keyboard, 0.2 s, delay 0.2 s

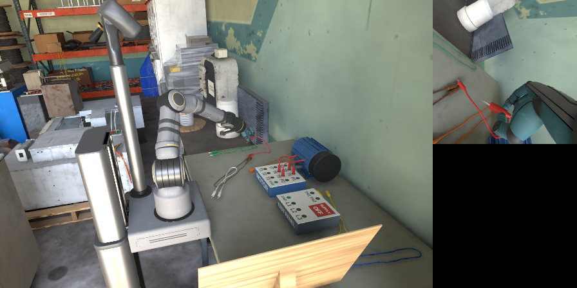R 145 604 1377, 43 90 3, 44 -24 86, 1, tips 15 29 90, 15 47 91, 5 38 53. Base. Camera 764, -2 41 91, 100 6 0

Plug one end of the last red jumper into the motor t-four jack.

> d20 f13 s30 k7 e3 l4 x1
